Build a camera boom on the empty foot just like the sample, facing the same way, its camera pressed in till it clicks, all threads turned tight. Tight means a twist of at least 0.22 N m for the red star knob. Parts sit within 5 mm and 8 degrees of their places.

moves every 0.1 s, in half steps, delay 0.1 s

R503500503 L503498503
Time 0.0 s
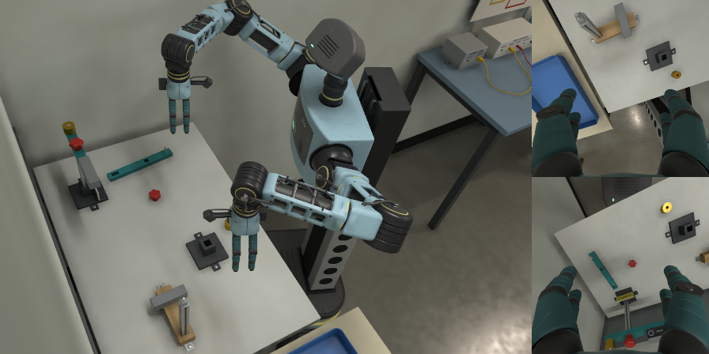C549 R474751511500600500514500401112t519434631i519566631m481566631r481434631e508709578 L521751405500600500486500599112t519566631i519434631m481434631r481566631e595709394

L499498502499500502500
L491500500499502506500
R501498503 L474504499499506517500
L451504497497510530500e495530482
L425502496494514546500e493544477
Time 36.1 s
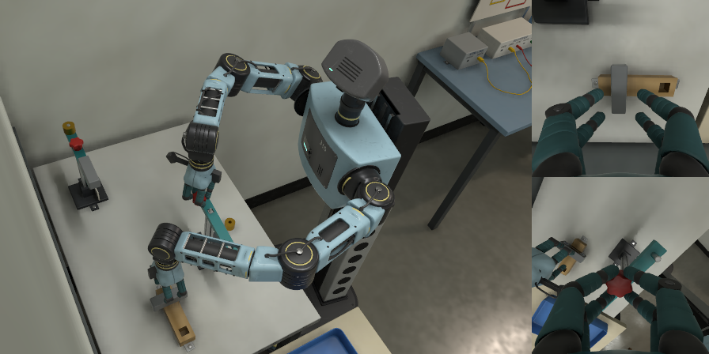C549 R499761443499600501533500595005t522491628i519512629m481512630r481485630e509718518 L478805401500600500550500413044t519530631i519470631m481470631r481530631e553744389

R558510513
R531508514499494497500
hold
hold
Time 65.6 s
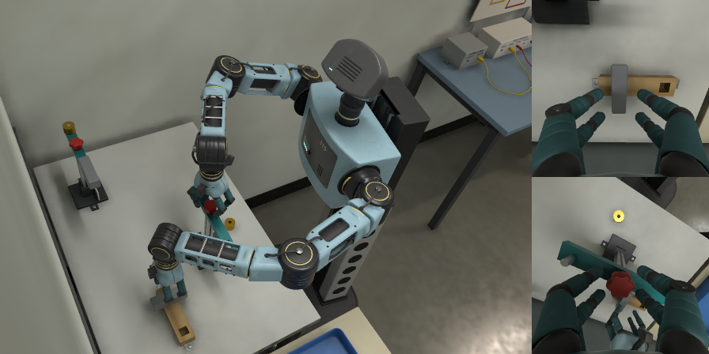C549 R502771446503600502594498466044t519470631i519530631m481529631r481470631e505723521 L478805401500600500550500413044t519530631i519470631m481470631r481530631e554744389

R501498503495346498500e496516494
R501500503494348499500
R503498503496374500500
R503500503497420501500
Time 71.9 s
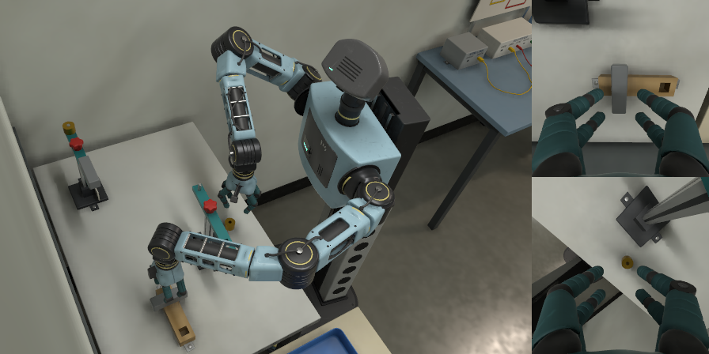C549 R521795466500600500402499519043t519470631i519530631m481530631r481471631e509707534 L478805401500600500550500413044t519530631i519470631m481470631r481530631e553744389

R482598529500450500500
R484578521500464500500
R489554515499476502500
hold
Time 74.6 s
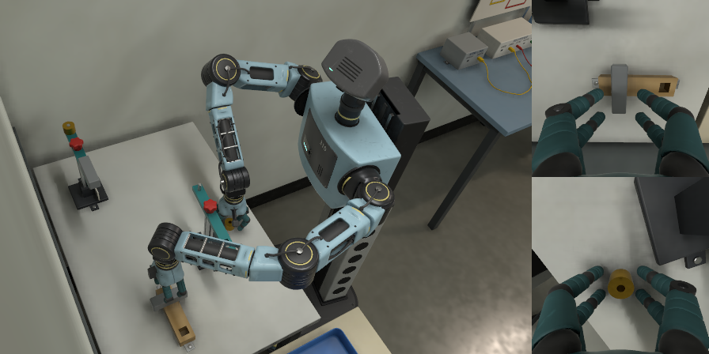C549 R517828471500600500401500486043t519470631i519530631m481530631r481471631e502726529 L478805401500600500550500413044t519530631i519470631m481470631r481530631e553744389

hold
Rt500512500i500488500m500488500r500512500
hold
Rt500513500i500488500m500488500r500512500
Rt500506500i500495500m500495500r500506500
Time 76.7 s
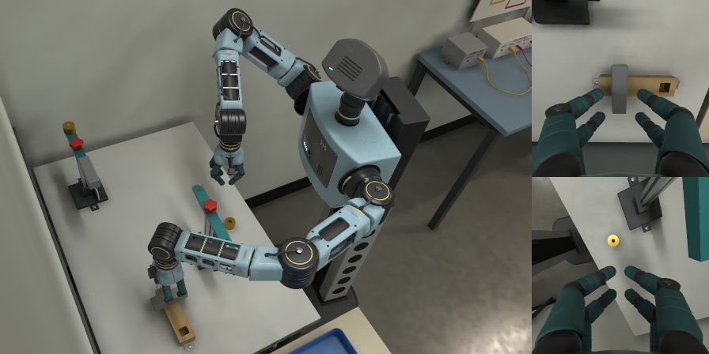C549 R510780482500600499401500486010t519487631i519513631m481514631r481487631e509706557 L478805401500600500550500413044t519530631i519470631m481470631r481530631e553744389

R412392480e504488473
R416430453e493496439
R435466435e489502423
R458494433
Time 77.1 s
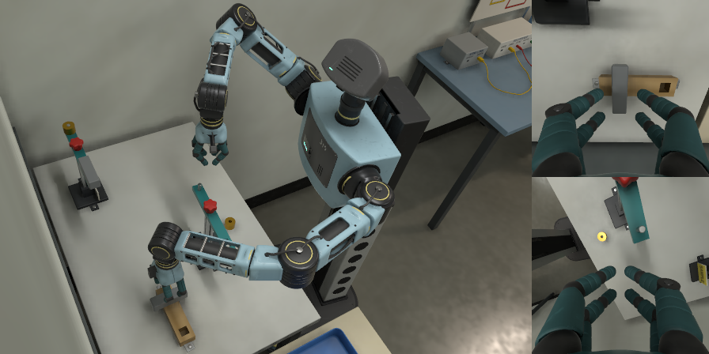C549 R495761479501600500401501486010t519487631i519513631m481514631r481487631e510703552 L478805401500600500550500413044t519530631i519470631m481470631r481530631e553744389

R480506447
hold
hold
R501500498
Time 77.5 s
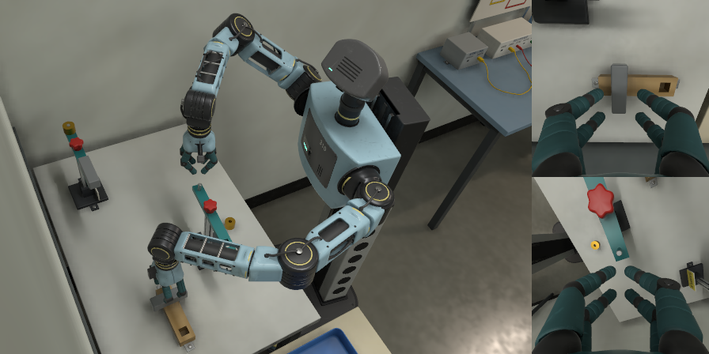C549 R491761471501600501401501486010t519487631i519513631m481514631r481487631e509704545 L478805401500600500550500413044t519530631i519470631m481470631r481530631e553744389

hold
hold
R505490527t500494500i500506500m500505500r500494500
R515484553t500484500i500516500m500516500r500484500
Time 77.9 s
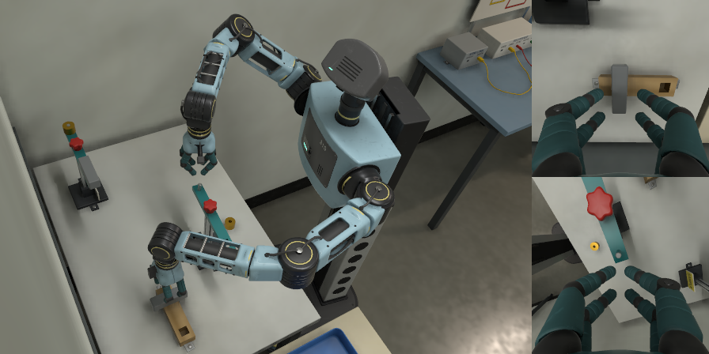C549 R491761470500600500401500486010t519487631i519513631m481514631r481487631e509704545 L478805401500600500550500413044t519530631i519470631m481470631r481530631e553744389

R547494574t500485500
R578520580e515494582
R597562557500500500500e508500559
R600600526i500502500e499508522
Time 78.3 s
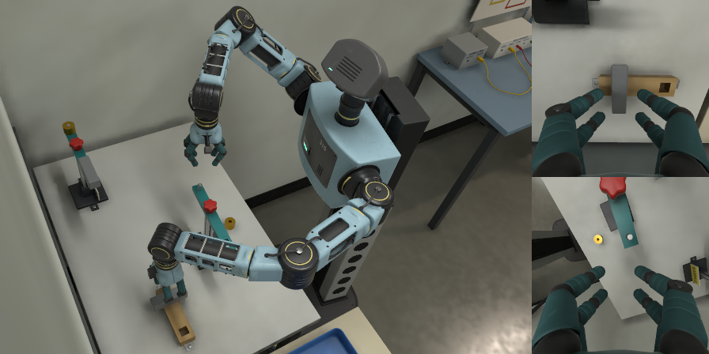C549 R498762481499600499401499486041t519471631i519528631m481529631r481472631e511703558 L478805401500600500550500413044t519530631i519470631m481470631r481530631e553744389

R588628496e483518479
R574644477e475526449
R557652467e470534427
R546654462e469544413
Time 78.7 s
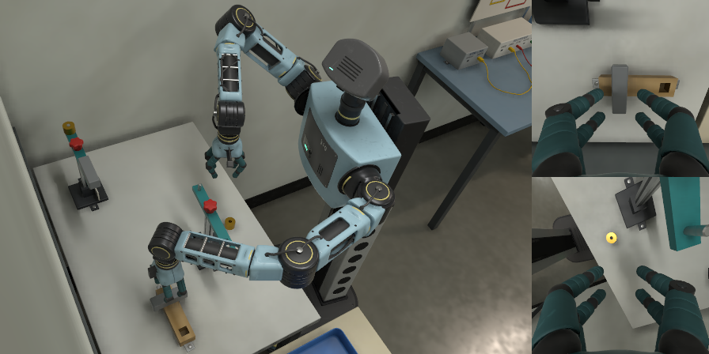C549 R510779482499600500401499487043t519471631i519529631m481530631r481471631e509705556 L478805401500600500550500413044t519530631i519470631m481470631r481530631e553744389

R534644460e472550412
R524630462e476554419
R515604467e482548433
R509580476
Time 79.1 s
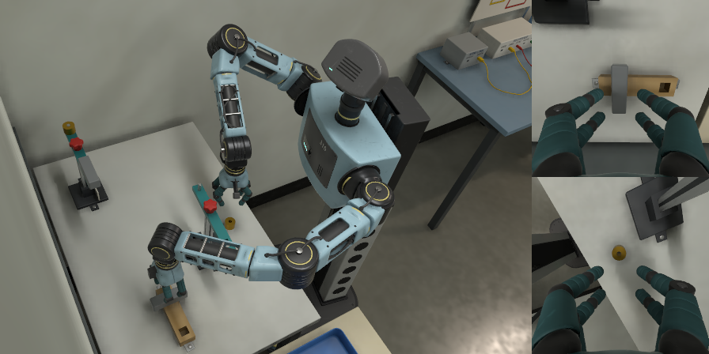C549 R517806474500600501401500487043t519470631i519529631m481530631r481471631e504714538 L478805401500600500550500413044t519530631i519470631m481470631r481530631e553744389

R505550485
hold
hold
R502502501
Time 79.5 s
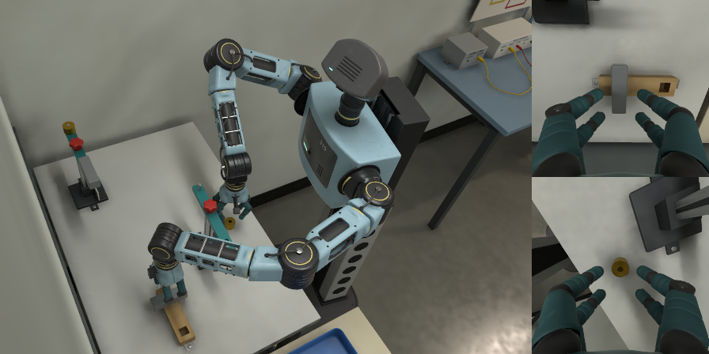C549 R517814472500600500401500486043t519470631i519529631m481530631r481471631e504717534 L478805401500600500550500413044t519530631i519470631m481470631r481530631e553744389

hold
hold
R501518503
R501538503
R501556503
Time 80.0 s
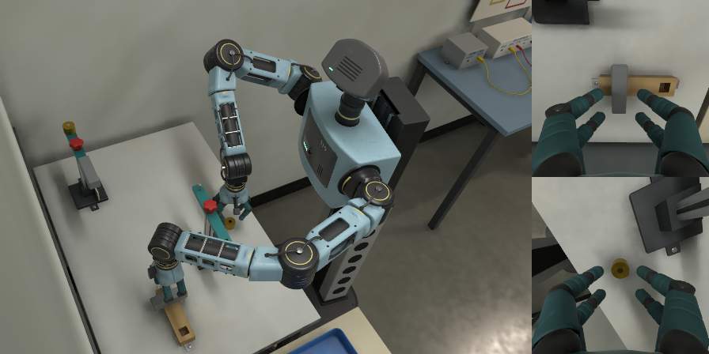C549 R517815472500600500401500486043t519470631i519529631m481530631r481471631e503719534 L478805401500600500550500413044t519530631i519470631m481470631r481530631e553744389

R501562503
R504558502
R503546503
R504528502
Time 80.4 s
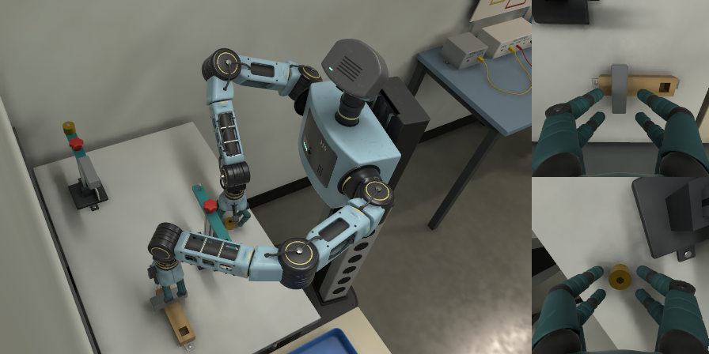C549 R517824472500600500401500486043t519470631i519529631m481530631r481471631e502723531 L478805401500600500550500413044t519530631i519470631m481470631r481530631e553744389

hold
hold
hold
hold
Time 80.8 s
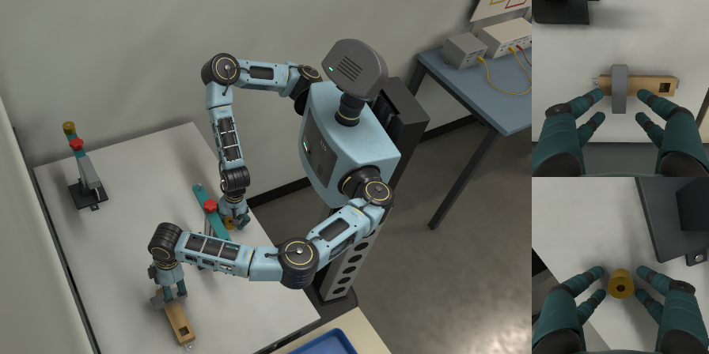C549 R517828472500600500401500486043t519470631i519529631m481530631r481471631e502725530 L478805401500600500550500413044t519530631i519470631m481470631r481530631e553744389

Rt500512500i500488500m500488500r500513500
hold
Rt500513500i500488500m500487500r500513500
Rt500504498i500494498m500494498r500506498
Rt500515494i500478491m500478491r500522490
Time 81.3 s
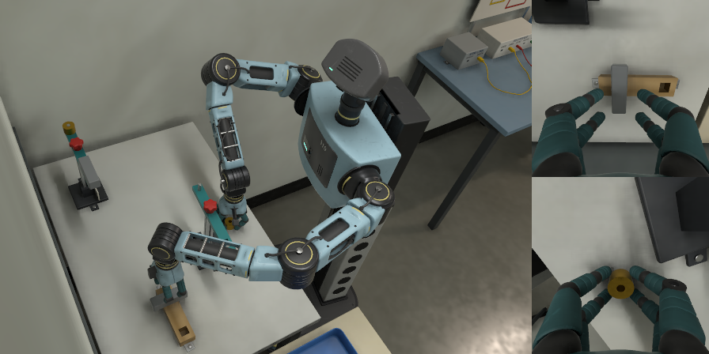C549 R517828472500600500401500486020t519482631i519519631m481519631r481482632e502725530 L478805401500600500550500413044t519530631i519470631m481470631r481530631e553744389

Rt500504499i500494498m500494498r500507498
Rt500514495i500479491m500479491r500521490
Rt500524487i500465477m500466477r500535476
Rt500528481i500459467m500460468r500540467
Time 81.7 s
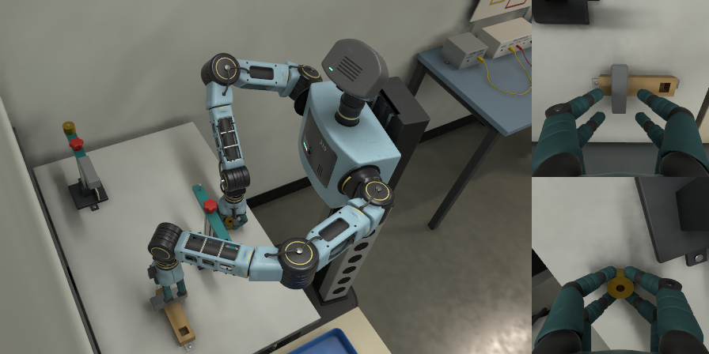C549 R517828472500600500401500486008t519488630i519512629m481512629r481489629e502725530 L478805401500600500550500413044t519530631i519470631m481470631r481530631e553744389

Rt499525484i500463471m500463472r500538471
R501486507t498521487i500466475m500466475r500535474e502488505
R500464515t497510494i500473481m500475482r500531478e504472520
R494432528t497507496i500476484m500479485r500528482
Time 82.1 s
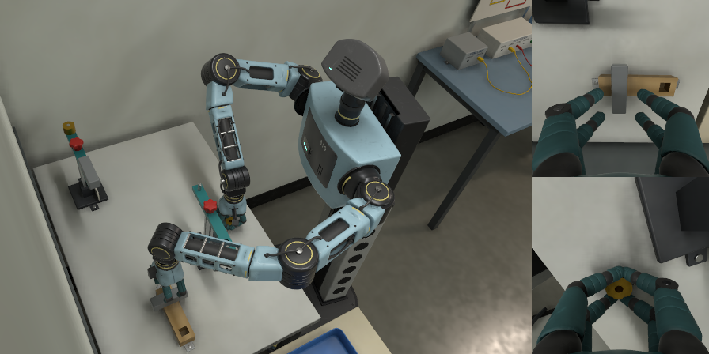C549 R517827472500600500401500486000t521499624i519507628m481505627r481491629e502723531 L478805401500600500550500413044t519530631i519470631m481470631r481530631e553744389

R490402542t497506497i500479487m500481488r500525485
R480378548t497505498i500481489m500483490r500523487
R471364548t497504498i500483490m500485491r500522488e519440599
R460356543t497503498i500484491m500486492r500520489e525446595
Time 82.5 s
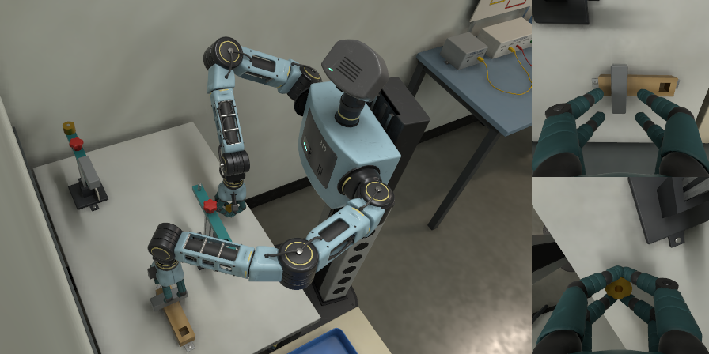C549 R515811478500600499401499486000t521497626i519507628m481505627r481490629e504714544 L478805401500600500550500413044t519530631i519470631m481470631r481530631e553744389

R453354536t497502499i500486492m500488493r500518490e528454583
R447354524t498501499i500487493m500489494r500517491e526464567
R441356515t498501500i500488494r500517492e525470547
R436358501e520474523
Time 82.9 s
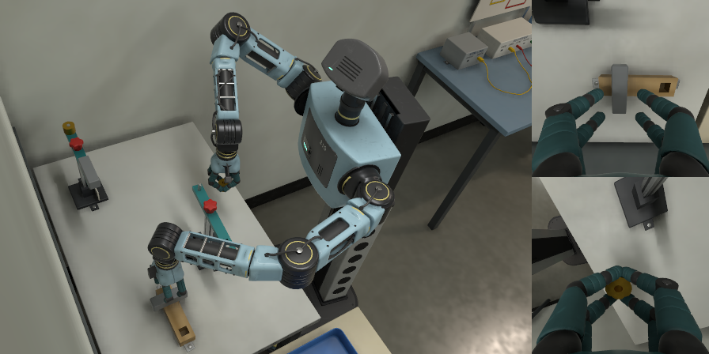C549 R507788483500600499401499486000t521497626i519507628m481505627r481490629e509707557 L478805401500600500550500413044t519530631i519470631m481470631r481530631e553744389

R430364485t497502499i500487493r500518491e515478496
R434380467e507482466
R440404448t497501500i500489495m500491495r500516492e501486441
R456436438e499492431
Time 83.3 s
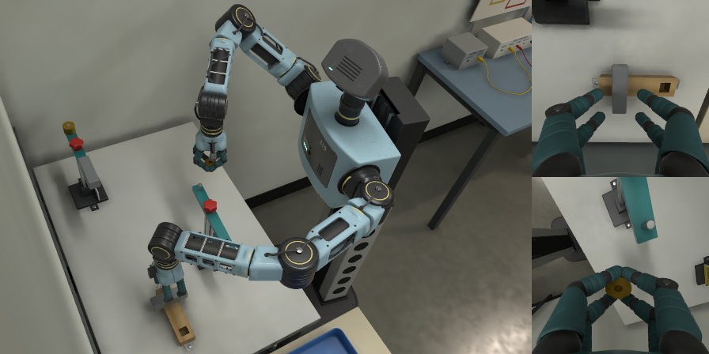C549 R497769482500600499401500486000t521497626i519507628m481505627r481490629e510704557 L478805401500600500550500413044t519530631i519470631m481470631r481530631e553744389

R473468439
R489488453i500490495m500492496r500515493
R497498472t497499500i500492496m500493497r500513494
Ri500493496m500495497r500512494
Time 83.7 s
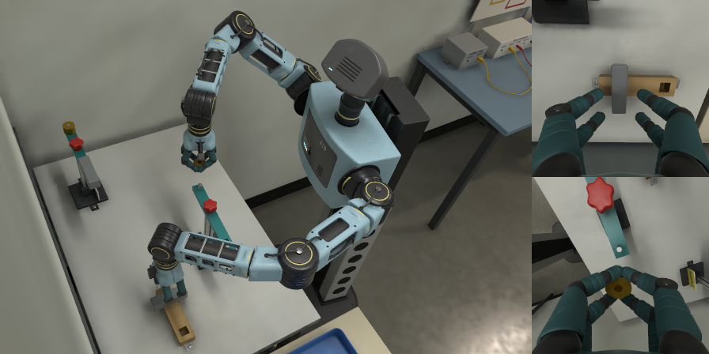C549 R491761471500600500401501486000t521496627i519507628m481506628r481490629e510703545 L478805401500600500550500413044t519530631i519470631m481470631r481530631e553744389

Rt498498501i500494497m500496497r500511495
Rm500495497
Rt498500500i500491496m500493496r500513494
R503498499i500491495m500492496
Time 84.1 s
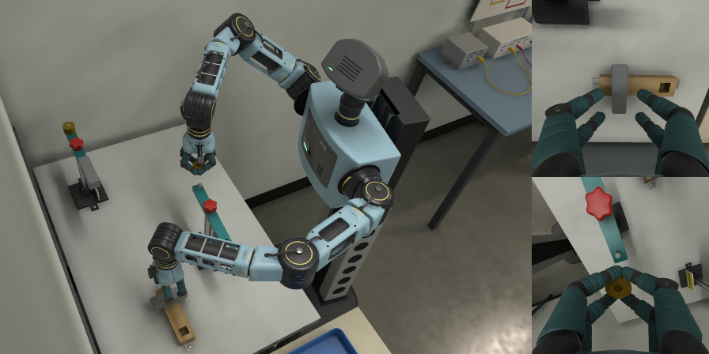C549 R491761470500600500401500486000t521496627i519508628m481506628r481490629e510703545 L478805401500600500550500413044t519530631i519470631m481470631r481530631e553744389

R506502481
R510508465503500499500
R510518458503500497500r500514493
R510526465503500497500
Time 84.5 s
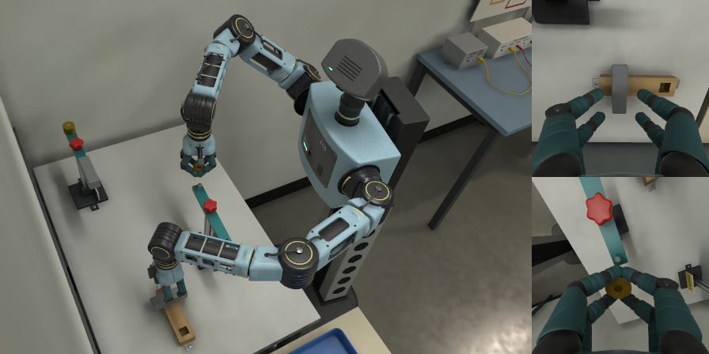C549 R491762468500600500401500486000t521496626i519508628m481506627r481490629e510704542 L478805401500600500550500413044t519530631i519470631m481470631r481530631e553744389

R506528478
R504526491501500498500
R503524499t497501500i500490495m500491496r500515493
R503526503
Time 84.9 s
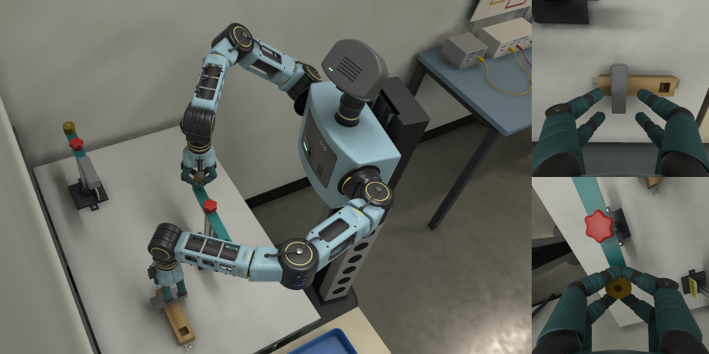C549 R492766463502600502401502486000t521496626i519508628m481506627r481490629e509706536 L478805401500600500550500413044t519530631i519470631m481470631r481530631e554744389

R503530503e497506497
R503530503t497500500i500491496m500492496r500514494
R501526503t497499500i500492496m500494496r500512494
R503518503t497498501i500493497m500495497r500511495
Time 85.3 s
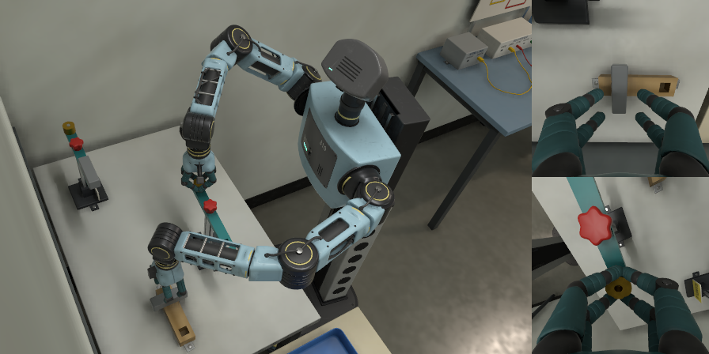C549 R492771463502600502401502486000t521496627i519508628m481506628r481490629e508707536 L478805401500600500550500413044t519530631i519470631m481470631r481530631e554744389

R501510503i500494497m500496498r500510495
Ri500493497m500494497r500512495
Rt498499500i500492496
hold
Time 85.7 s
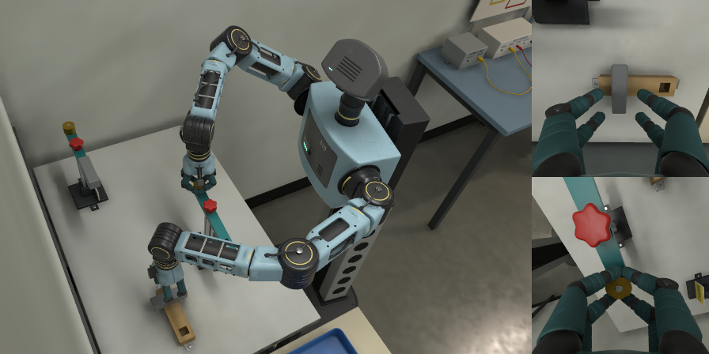C549 R492774463502600502401502486000t521496627i519508628m481506628r481490629e508708536 L478805401500600500550500413044t519530631i519470631m481470631r481530631e554744389

hold
Rt499497502i500495498m500496498r500509496 L501508503
Rt499488503i500506500m500507501r500498499 L501520503
R502498501t499479504i500517502m500519503r500485501 L500534504
Rt499477504i500520503m500523504r500481502 L501544503
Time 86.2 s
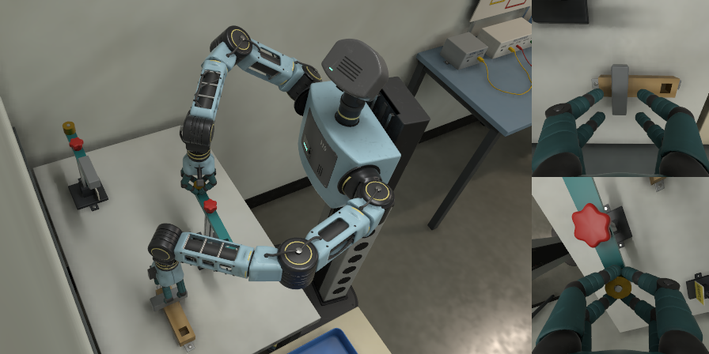C549 R492774463502600502401502486013t521485629i519514629m481512629r481486629e508708536 L478807401500600500550500413044t519530631i519470631m481470631r481530631e553746389

R502494501t498483502i500519502m500522502r500482501 L501548503501500503500
R503488503t498492501i500511501m500511501r500491501 L503546503
R503468503t499498500i500504500m500504500 L503542503
R501444507499500502500 L503536503
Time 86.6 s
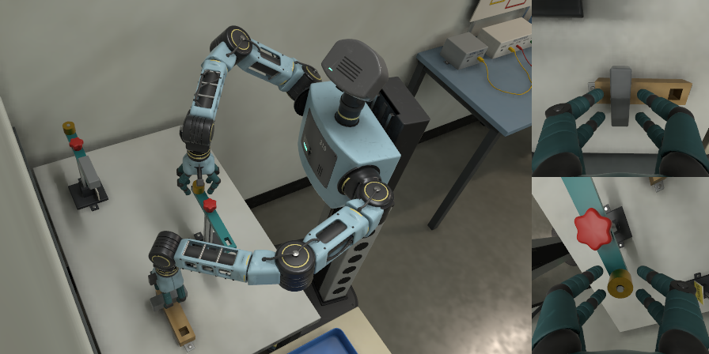C549 R492773463502600502401502486045t519470631i519530631m481530631r481471631e508708536 L478814401500600500550500413044t519530631i519470631m481470631r481530631e553748390

R494414517i500499500m500499500 L501530503
R489394533497500503500e518468528 L502524501
R485390543e519466535
R482400549497500503500
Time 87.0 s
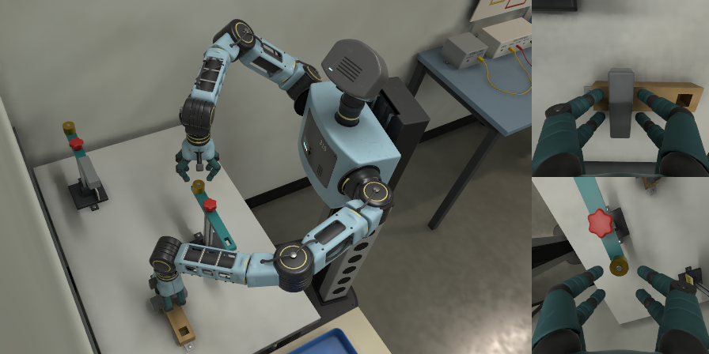C549 R490757467501600501401501486044t519470631i519530631m481530631r481470631e511702541 L477820401500600500550500413044t519530631i519470631m481470631r481530631e553751390

R484428545
R486458540
hold
R496494514
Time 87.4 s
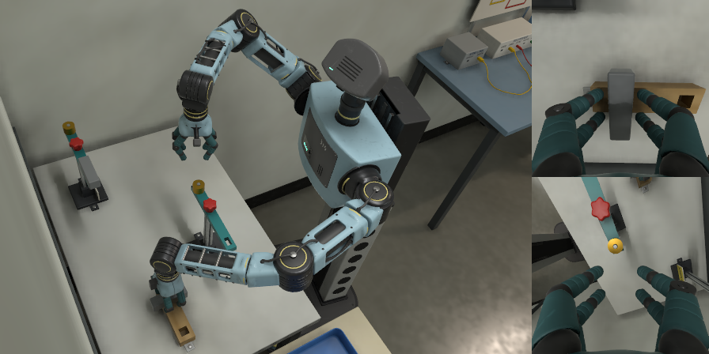C549 R488747473500600500401500486044t519470631i519530631m481530631r481470631e512700546 L477820401499600500550501413044t519530631i519470631m481470631r481530631e553751390

hold
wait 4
L503498503
hold
hold
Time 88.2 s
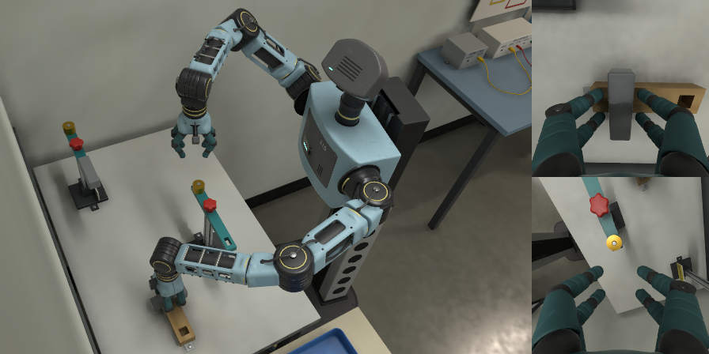C549 R487747474500600500401500486044t519470631i519530631m481530631r481470631e512700546 L478820401499600500550501413044t519530631i519470631m481470631r481530631e553751390

hold
Lt500488500i500512500m500512500r500488500
Lt500491498i500514497m500514497r500487497
Lt500497500i500504500m500504500r500496500
Lt500499500i500502500m500502500r500499500
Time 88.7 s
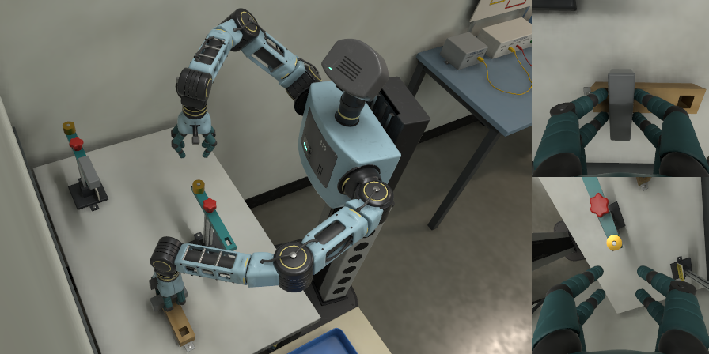C549 R487747474500600500401500486044t519470631i519530631m481530631r481470631e512700546 L478820401499600500550501413027t519522630i519479631m481479631r481522631e553751390

Lt500485495i500522492m500522492r500478492
Lt500472487i500540478m500540478r500460478
Lt500467481i500546466m500546466r500453467
Lt500469483i500545467m500545467r500455468
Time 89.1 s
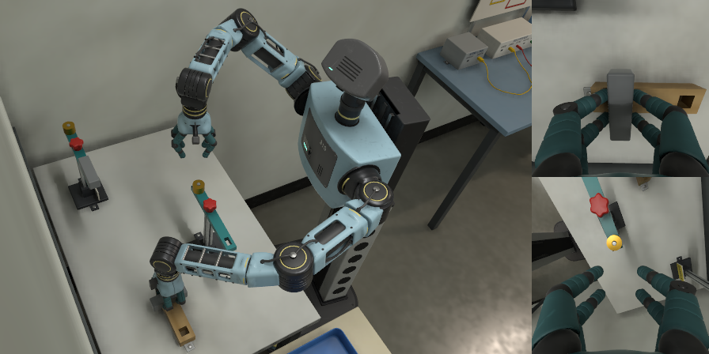C549 R487747474500600500401500486044t519470631i519530631m481530631r481470631e512700546 L478820401499600500550501413024t519520630i519480631m481480631r481520630e553751390

L501484503500502500500t500470484i500545468m500545468r500456470
L501458503500506500500
L506424505500520500500
L517394510498544499500
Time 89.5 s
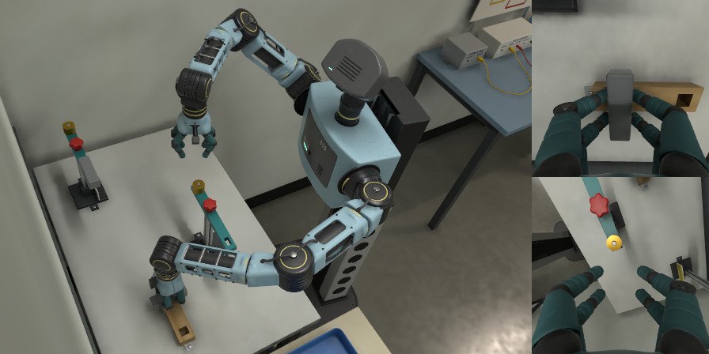C549 R487747474500600500401500486044t519470631i519530631m481530631r481470631e512700546 L477817401499600500548501412023t519519629i519480631m481480631r481519630e553749390

L527380517498564499500
L536380523498580499500
L542386528500586500500
L545396532501590498500
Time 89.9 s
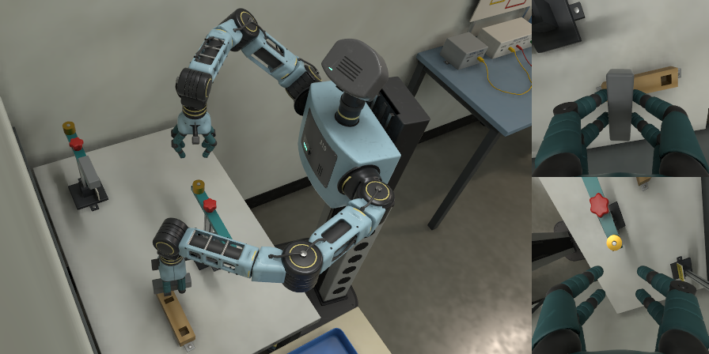C549 R487747474500600500401500486044t519470631i519530631m481530631r481470631e512700546 L481801403499600500521500402023t519519629i519480631m481480631r481519630e556743386

L549402533499590497500e522454486
L552406535499592497500e521456488
L558408537499592497500e521462488
L561408539499592497500
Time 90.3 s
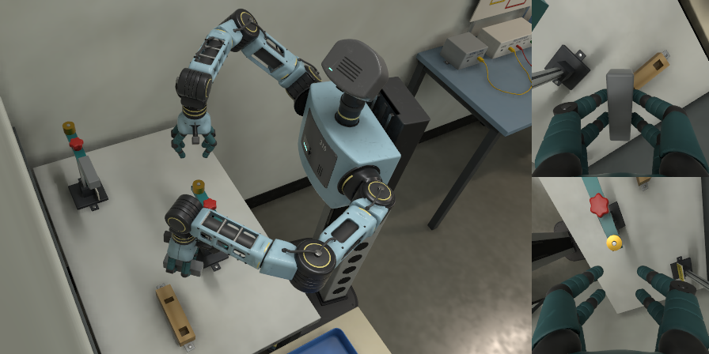C549 R487747474500600500401500486044t519470631i519530631m481530631r481470631e512700546 L488784409499600500471499404023t519519629i519480631m481480631r481519630e561735383

L566410543499588497500
L570414545501582498500t500471485r500457470
L567428546501570498500
L560452538501554498500
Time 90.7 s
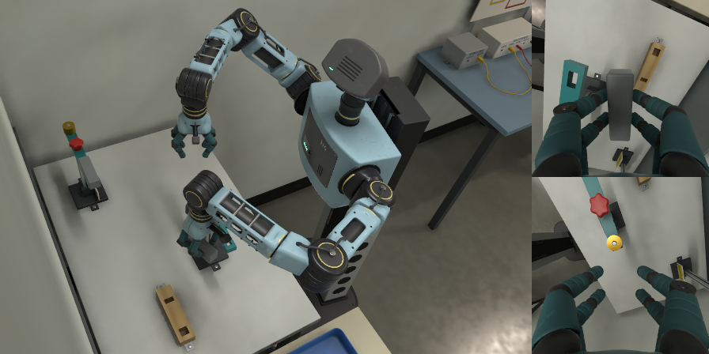C549 R487747474500600500401500486044t519470631i519530631m481530631r481470631e512700546 L499768416499600500425499434023t519519629i519480631m481480631r481519630e566729380

L544474529499536497500
hold
hold
L505496504
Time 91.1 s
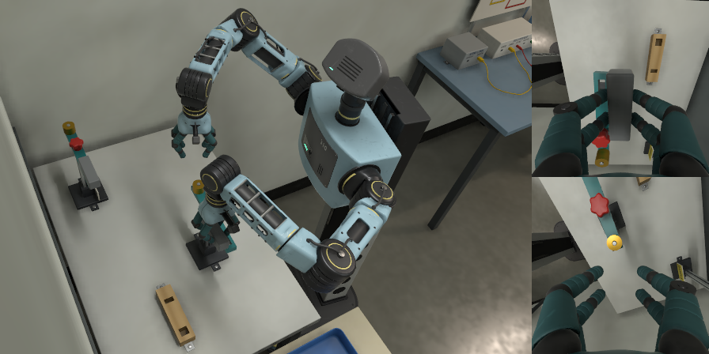C549 R487747474500600500401500486044t519470631i519530631m481530631r481470631e512700546 L506764420500600499413499450023t519519629i519480631m481480631r481519630e567729379

hold
hold
L524504505501502498500
L545510507502504496500
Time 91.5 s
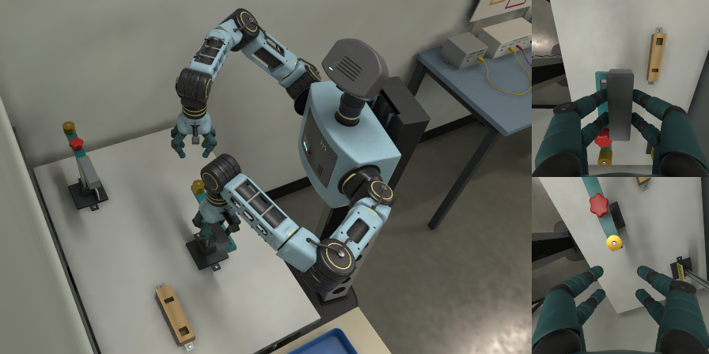C549 R487747474500600500401500486044t519470631i519530631m481530631r481470631e512700546 L506763420500600499413500450023t519519629i519480631m481480631r481519630e567729379

L554518507502506496500
L546524506
L529526504
L514526504501502498500
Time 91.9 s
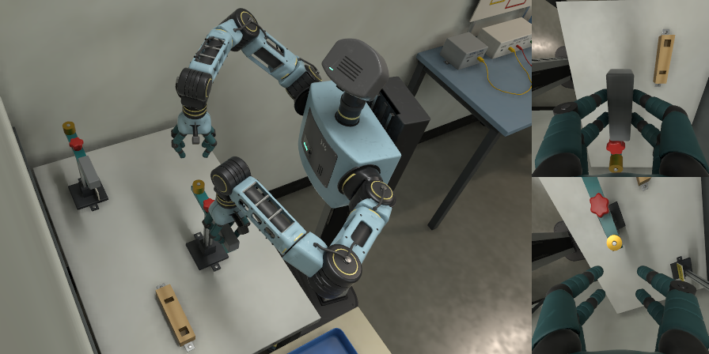C549 R487747474500600500401500486044t519470631i519530631m481530631r481470631e512700546 L513766421501600500412501453023t519519629i519480631m481480631r481519630e571730376

L505522502
L504520502
hold
hold
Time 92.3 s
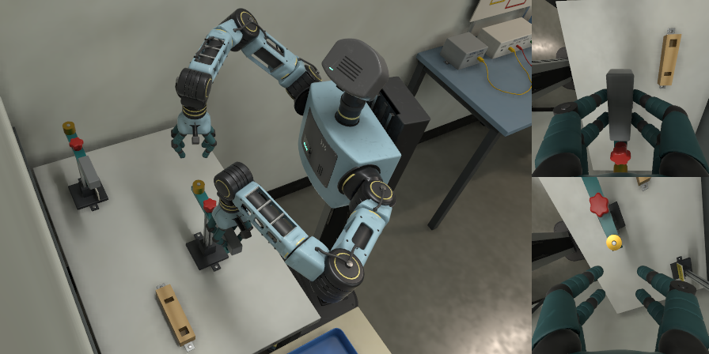C549 R487747474500600500401500486044t519470631i519530631m481530631r481470631e512700546 L514770421502600501412502453023t519519629i519480631m481480631r481519630e572732375

hold
L501500503
hold
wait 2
L502502501502498501500
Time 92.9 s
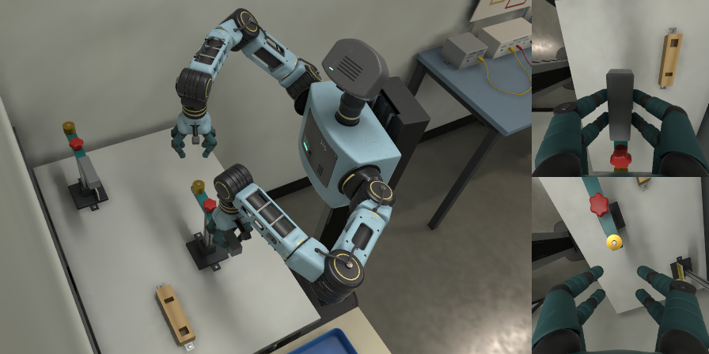C549 R487747474500600500401500486044t519470631i519530631m481530631r481470631e512700546 L515771421502600501412502453023t519519629i519480631m481480631r481519630e572732375

L502506501
L503508499
L504508495504500502500
L505510494505500504500
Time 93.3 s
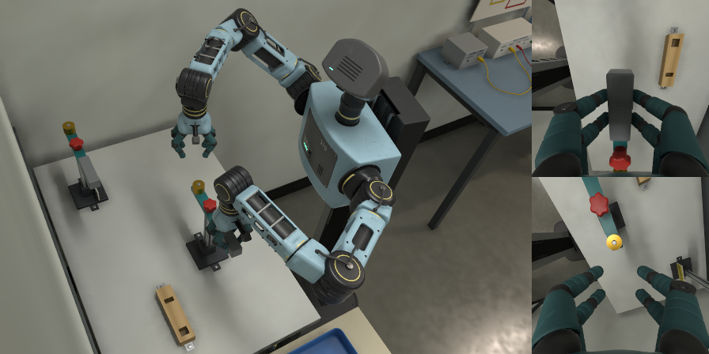C549 R487747474500600500401500486044t519470631i519530631m481530631r481470631e512700546 L515772421502600502412502453023t519519629i519480631m481480631r481519630e573733375

L506512492
L504516495
L503520499502500501500
L501522503
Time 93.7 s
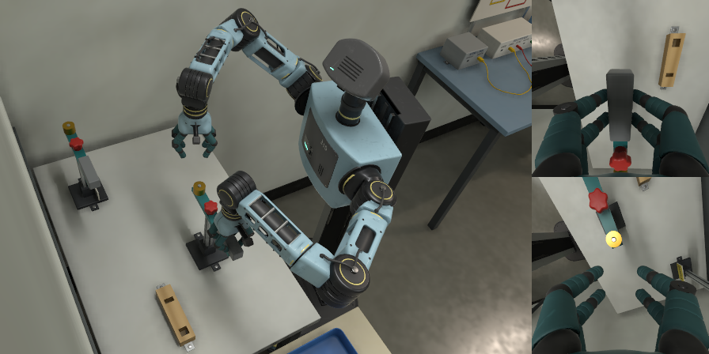C549 R488747474500600500401500486044t519470631i519530631m481530631r481470631e512700546 L515774420500600504412502453023t519519629i519480631m481481631r481519630e576734373

L499526502t500471486i500545467m500545467r500456469
Lt500469483
L498522504
L497500501500500500500
